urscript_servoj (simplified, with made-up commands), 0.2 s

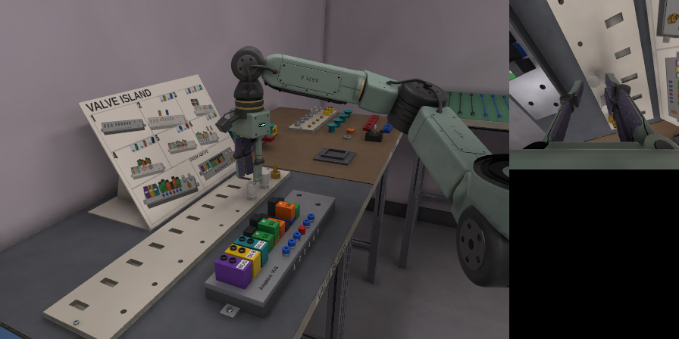R joints 67 106 -77 88 -74 103 -42, 722 -188 84, 0 0 -100, 92 -40 0, 36. Torso joints 576. Base. Camera 333 535 425, 43 -82 -38, -89 -46 -2
servoj([1.1713, 1.8491, -1.3467, 1.5416, -1.2942, 1.7959, -0.7317])
rq_move(178)
set_torso([0.576])
set_base([0.000, 0.000, 0.0000])

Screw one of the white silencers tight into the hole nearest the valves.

servoj([1.1768, 1.8306, -1.3617, 1.5618, -1.3093, 1.7768, -0.7254])
rq_move(184)
